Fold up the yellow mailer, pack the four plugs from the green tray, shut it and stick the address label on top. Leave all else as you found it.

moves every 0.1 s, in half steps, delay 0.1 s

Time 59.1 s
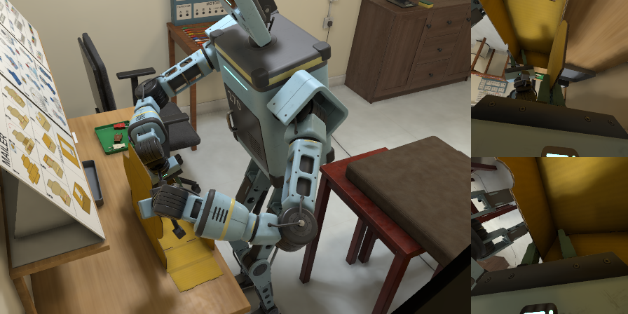C537 R459758536534592519417539461034e432701602 L449720478466569564411499454003e543699439

R497528508
R496528506
R496532506
R499530507
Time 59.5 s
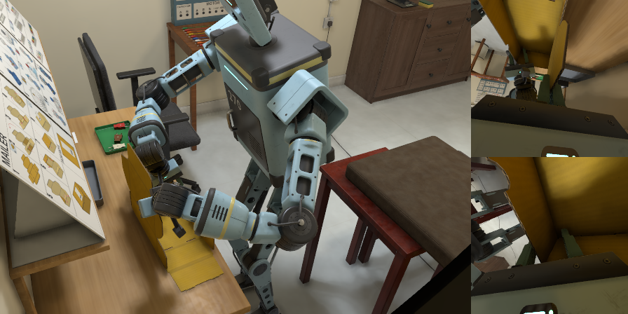C537 R458760537533593519416537461047e432702602 L449720479465569563411498454003e543699439

hold
hold
hold
R505522509509502482504
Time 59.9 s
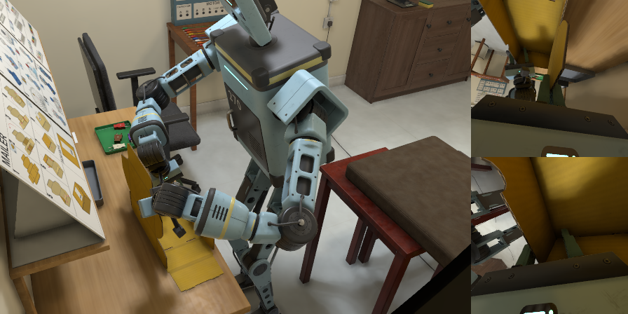C537 R458761537530594518415535460047e432702602 L449720479465569563411498454003e543699439

R505522509511502477500
R505524509512502476500
R503526510514502475500
R503528510512502476500 L506514490
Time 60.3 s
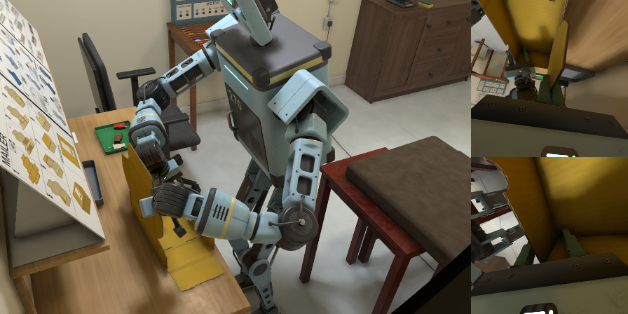C537 R459760537534592519417539461051e433703601 L449720479465569563412498453003e543699439

R502530508511502478500
hold
hold
R501528511515502481500
R499526512518502482500
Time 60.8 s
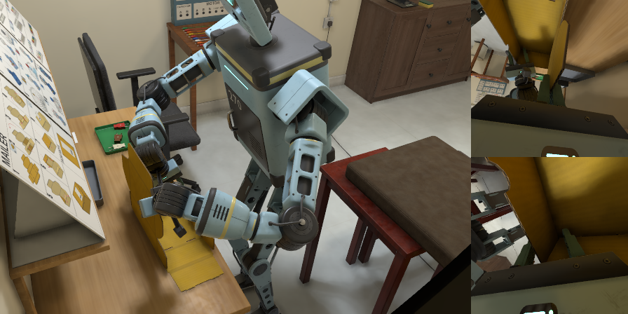C537 R459760537535592520417540462051e433703601 L449720479465569563412498453003e543699439

R499526512518502482500
R497526513516500483500
R499530512516500483500
R499530512
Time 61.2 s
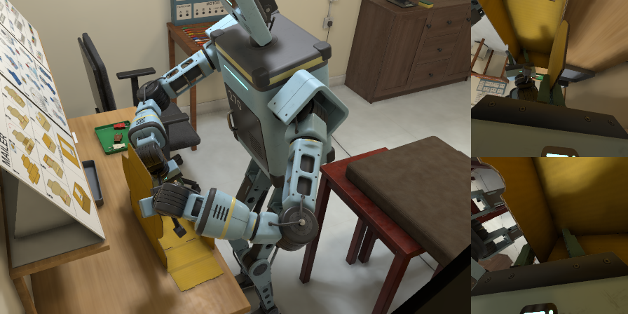C537 R459761537534591523416541464051e433702600 L449720479465569563412498453003e543699439

R499530512
hold
hold
hold
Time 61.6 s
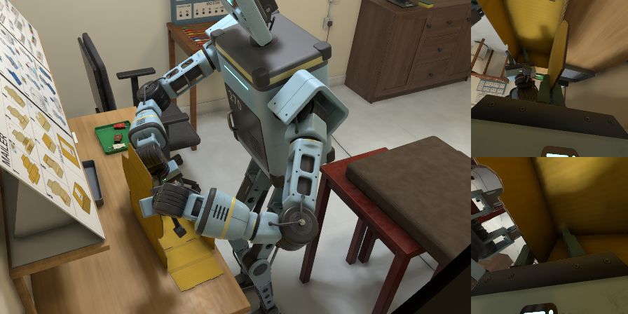C537 R459761537534591523416540464051e433702599 L449720479465569563412498453003e543699439

hold
R499526512 L502510481502506495519
R499524512 L498508470502504495535
L491510455504492498500
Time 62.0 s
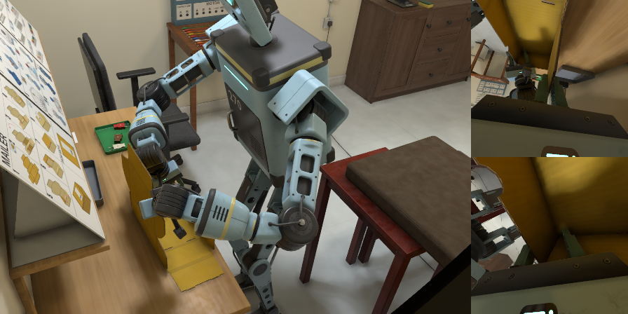C537 R459761537534591524416540464051e433702599 L450722477466570563411499454016e543699439

L485516449502478499530
R499524512 L487528439501470497500
L486530433500468500509
L479536432500468500500
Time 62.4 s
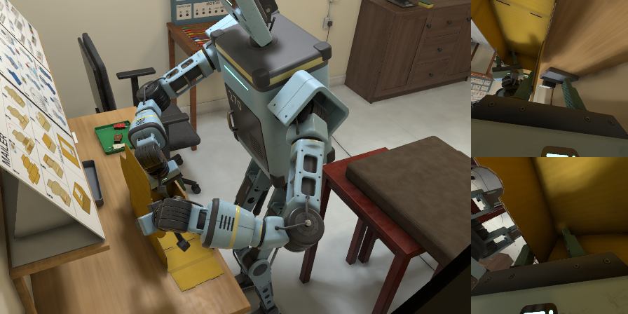C537 R459760537534591524416541464051e433702600 L448725465456569557421500439059e546698438

L471536434500472500500
L472536440500478500500
L481530445499482498500
L506518445
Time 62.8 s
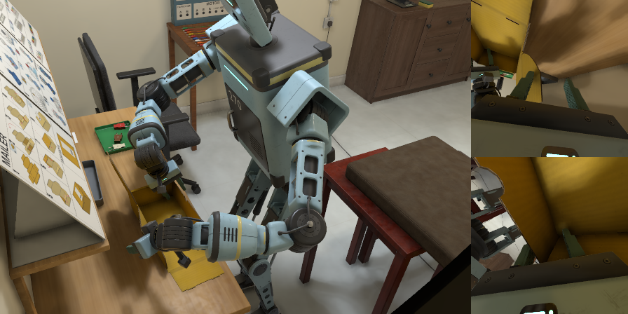C537 R458760537534591524416541465051e433702599 L443732452446569548434500425061e548699439

L533506445500496500500
L562500455500494500500
L579496469496496502510
L565496487482512505500
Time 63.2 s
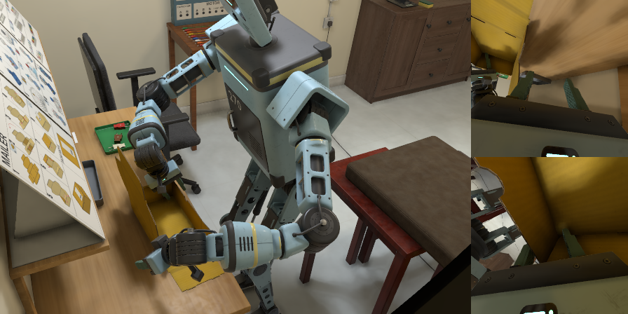C537 R458760537534591524416541465051e433702600 L453732441443569545438499422060e556697437

L544500502468532507518
L532502506461542507500
L532504506461544507508
L532502506462544508500
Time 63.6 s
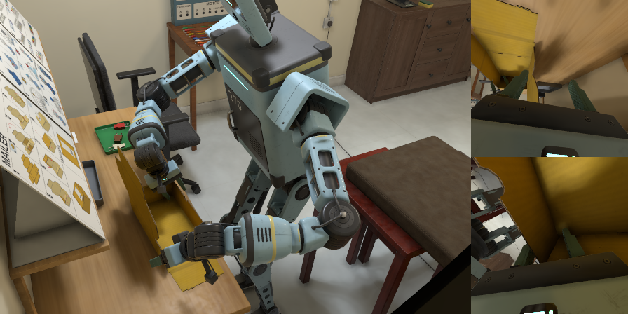C537 R458760537534591524416541465051e433702599 L464731442449576539422478441086e566690436

L532502506463544507509
L530506507464546505500
L530508510465546502500
L527512513468548503500
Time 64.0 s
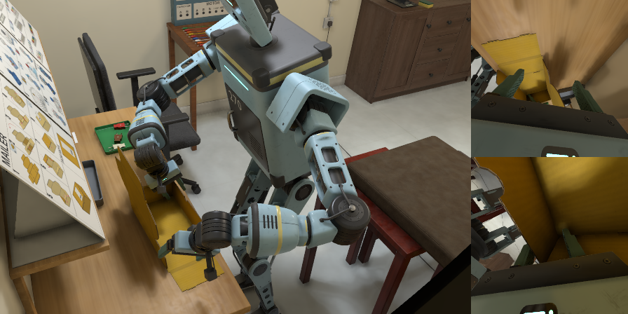C537 R458760537534591524416541465051e433702599 L472732443457584533410462480096e571685435

L523518515468548503500
L518524518469550500500
L510526520470550499500
L504530521473552500500
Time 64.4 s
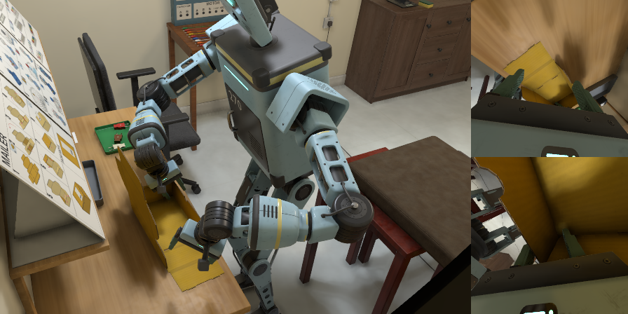C537 R458760537534591524416541465051e433702599 L478735447466591526412460524096e573683435

L500530522473552500500
L498530523474552497500
L498530519478548496500
L496520511487530496500
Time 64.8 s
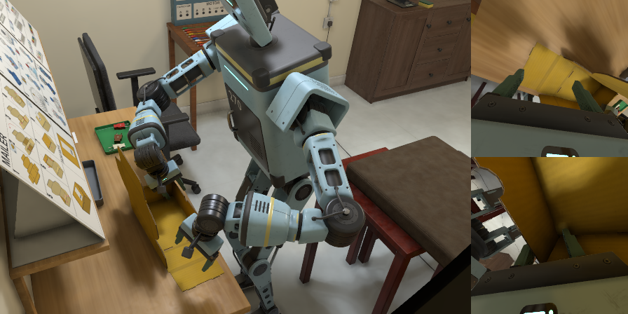C537 R458760537534591524416541465051e433702599 L479741452476595519429469564096e569687435

L497508504495510498500
hold
hold
L495502498
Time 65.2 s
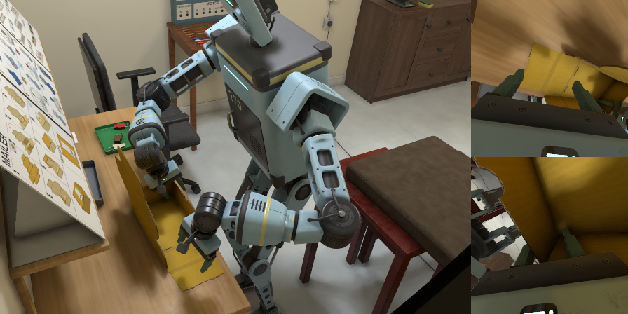C537 R458760537534591524416541465051e433702599 L479743453478596517435473571096e567689435

hold
L478510487503500501500
L444522465505498502500
L425532458506498504500
L425538462505500502500
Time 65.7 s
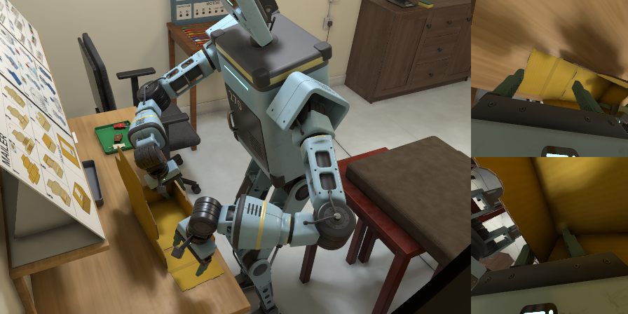C537 R458760537534591524416541465051e433702599 L474745450477595518435471570096e563693436

L438544480503500501500
L454550503
L476548514499498503500
L497540515496498506500
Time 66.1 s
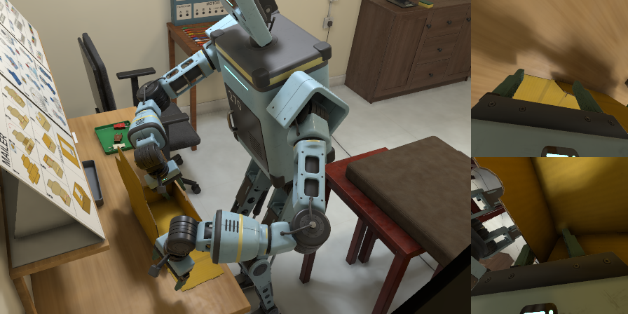C537 R458760537534591524416541465051e433702599 L461754446476595521435468569096e551701439

L514528513492496511500
L527516513489494514500
L534508519489492519495
L537510528489492519500
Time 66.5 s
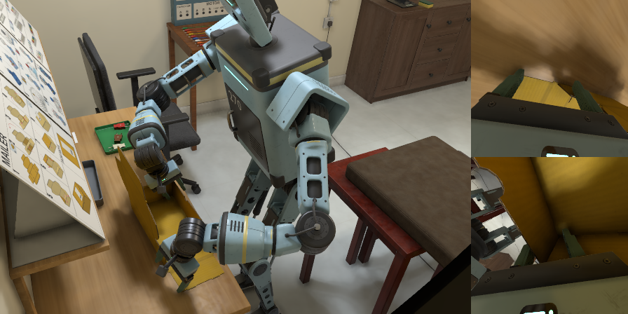C537 R458760537534591524416541465051e433702599 L464760449468593516436466569096e558702440

L532514542488494517491
L525518554490494512500
L514518567490496507488
L501522573493496504500
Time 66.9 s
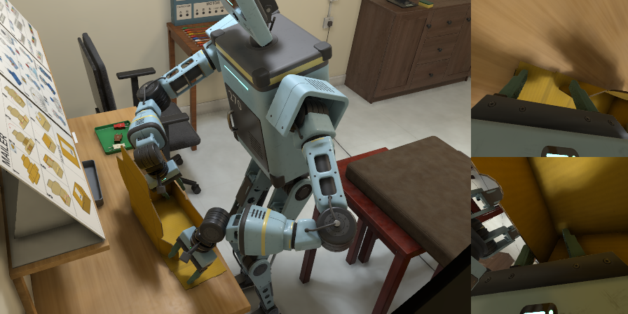C537 R458760538534591525416541465051e433702600 L471760456455589503437466570084e570698440

L487520567490496503488
L474522558487496497500
L468526552487498491482
L456520547487498491500
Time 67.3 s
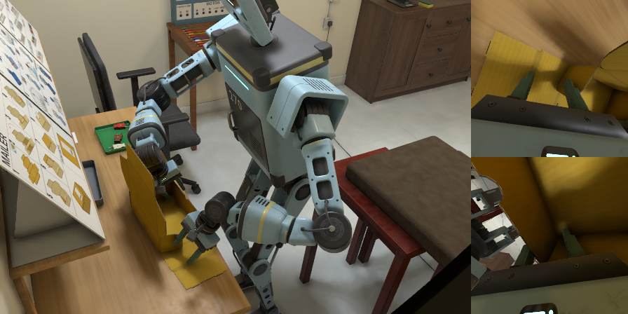C537 R458760538534591525416541465051e433702599 L470760471451587496437468570059e567707444

L446512552489500492480
L443508547490502494500
L446504530490500494483
L450502521490500494500
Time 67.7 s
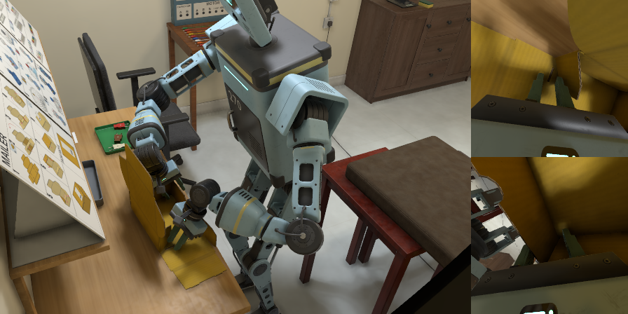C537 R458760538534591525416541465051e433702599 L461763481457589486435479573024e552718451

L458502515493500495500
L470502506
L485486501500506496500
L499456503499516489500e479486490
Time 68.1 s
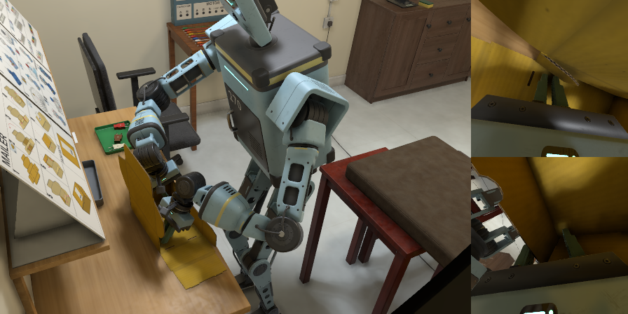C537 R458760538534591525416541465051e433702599 L453763484460590482434486574010e541722456

L509434504501520484503
L513432504500522482503
L528440502502520481494
L549454500505514479500e502462470
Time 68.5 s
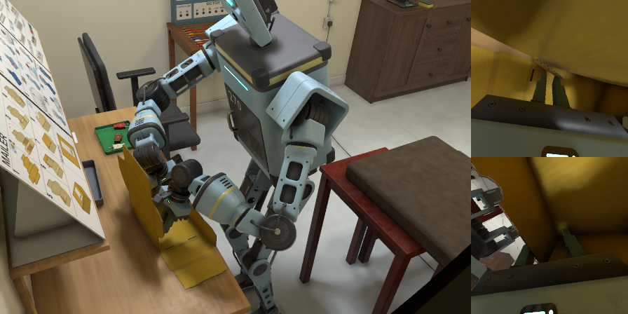C537 R458760538534591525416541465051e433702599 L454750485467593486444492582013e536717453

L573470499509508478491e523458461
L593484498512504476500e544462462
L604494497514502475500e558464464
Re508510494 L605496498512500476500e565466469
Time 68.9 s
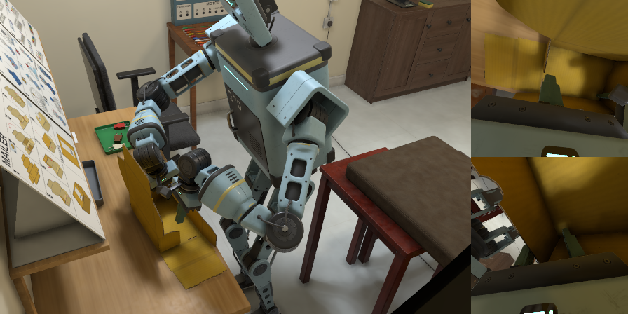C537 R458760538534591525416541465051e433702599 L470742486481598494449496586000e540709445

L598502499511500478500e567470477
L590512501509500482500
L570534500507500487500
L538558501
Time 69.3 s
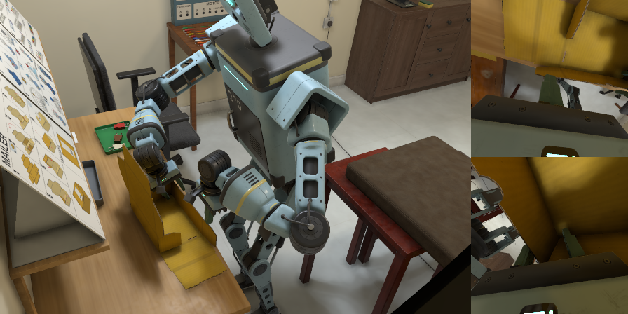C537 R458760537534591525416541465051e433701599 L492742486495600501449496586000e555702440

L510564493
L490552480
L486532478
L492514488
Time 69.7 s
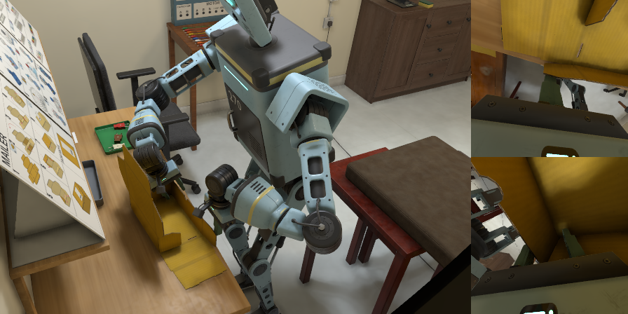C537 R458760537534591525416541465051e433701599 L496754484498600503449496586000e561702440

hold
hold
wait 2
L495502498
hold
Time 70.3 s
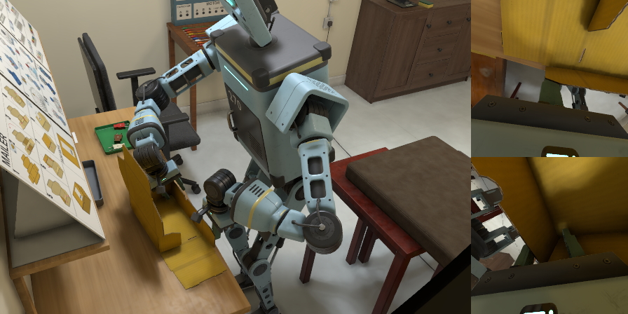C537 R458760537534591525416541465051e433701599 L496756483498600503449496586000e562702440

hold
hold
L479506486
L464512473
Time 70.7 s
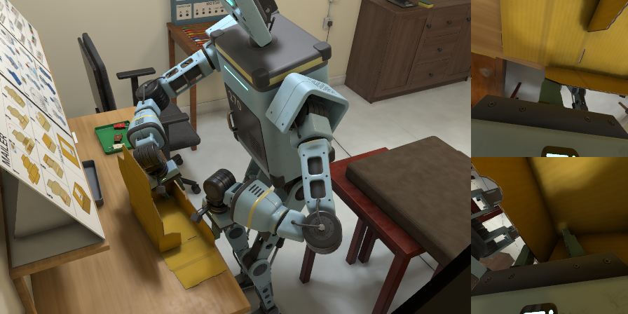C537 R458760537534591525416541465051e433701599 L495756483498600503449496586000e561702440

L451518473
L444520482
L438520493501500497500
L438518507503500496500
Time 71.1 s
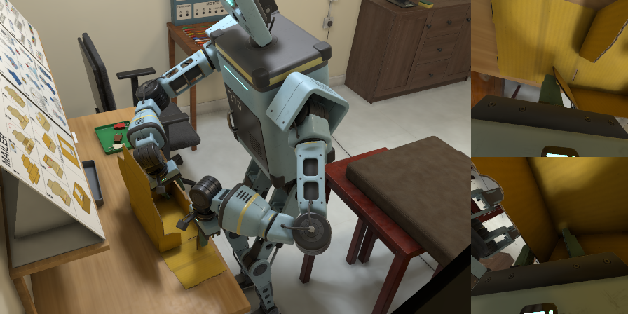C537 R458760537534591525416541465051e433701599 L484759478498600503449496586000e555705442

L441514525503500496500
L447514538502500495500
L460512549
L473508557501500497500
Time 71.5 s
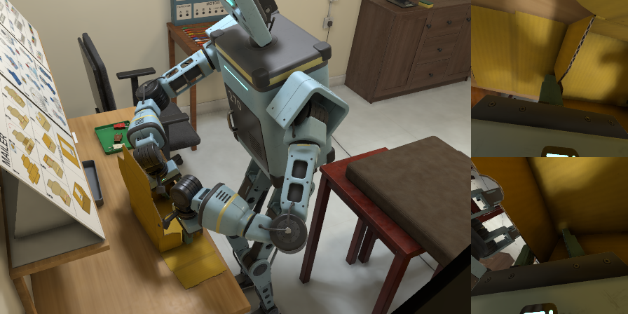C537 R458760537534591525416541465051e433701599 L473762485502600505449497586000e542712447

L489504557
L501504551502500499500e487522522
L509504536e497518517
L507498519
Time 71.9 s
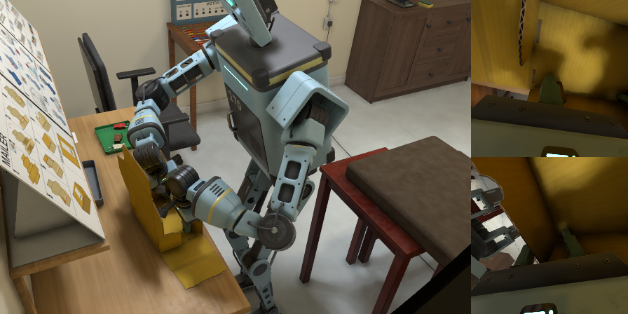C537 R458760537534591525416541465051e433701599 L472763496503600506449496586000e535716453

L501476506
L497454499498500501500e486476485
L495442496e477456473
L495442496e474446466
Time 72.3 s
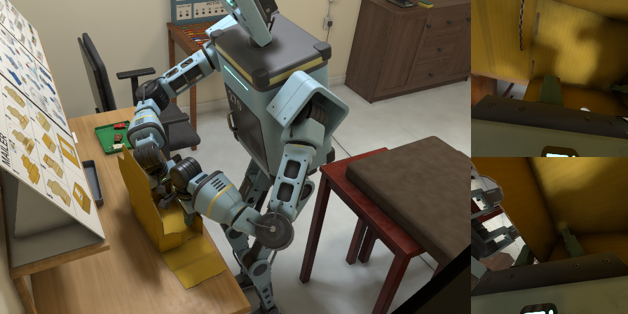C537 R458760537534591525416541465051e433701599 L473756498502600505449497586000e534715452

L497442495499500498500e472442467
L500446491497498499500e479440468
L506460468499480498500e506444468
L514478444501462497500e536462468
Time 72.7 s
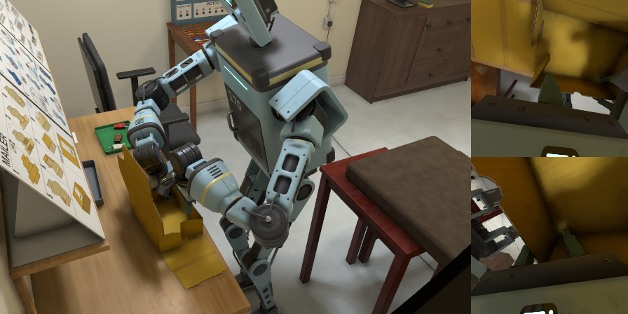C537 R458760537534591525416541465051e433701599 L473743496501600503447498585000e529703445

L519490432499454498500
L522494433499452498500
L522498433499452498500
L525506434499452498500
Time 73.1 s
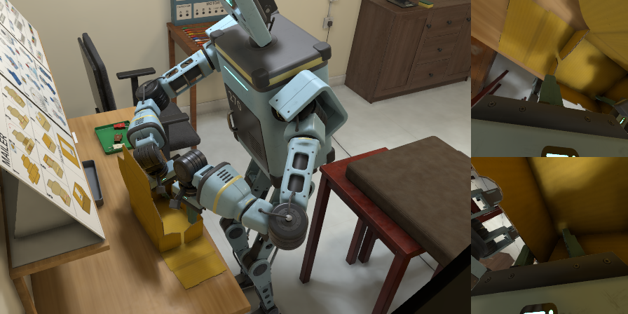C537 R458760537534591525416541465051e432701599 L478740482501600503421499561000e538696438

L527512435498452496500
L528518436498454496500
L528520436499454498500
L529524438499452498500
